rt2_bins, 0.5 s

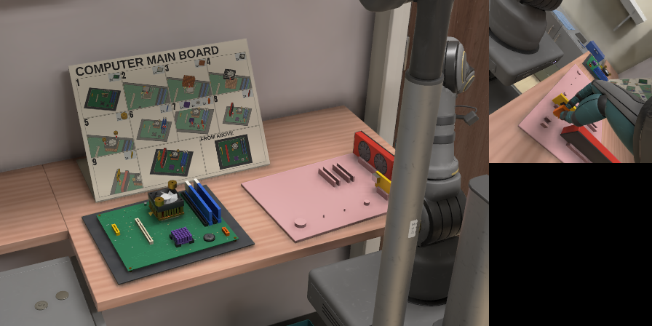R 309 -120 951, -1 1 -100, -8 100 1, 0, tips 13 32 104, 14 48 105, 5 37 54. Base. Camera -858 780 1831, 78 -34 -52, -40 -92 1

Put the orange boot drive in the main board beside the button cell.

0 129 221 132 127 128 126 255 128 128 128 128 128 128 128 128 128 128 128 128
